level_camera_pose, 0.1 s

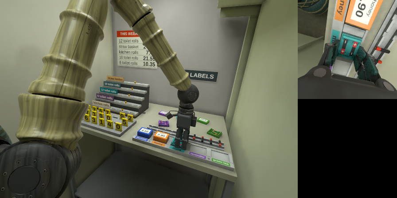R 170 373 543, 1 100 0, 40 0 92, 51. Camera 1249, 1 30 95, 100 -4 0
R542593386501600500540500592051

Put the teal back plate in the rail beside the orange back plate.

R543595386500600500540500592041
